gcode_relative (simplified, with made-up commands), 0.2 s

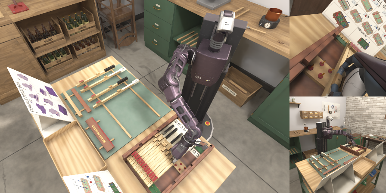R 607 27 50, 0 0 -100, 91 -41 0, 11, tips 14 22 91, 15 54 92, 6 38 54, -8 35 49, -18 34 44. Base. Camera 967 8 967, -56 -27 -78, -44 90 0

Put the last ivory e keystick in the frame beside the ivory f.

G91 G1 X0.0 Y-0.4 Z-0.7 A0.0 B0.0 C0.0 S0.0
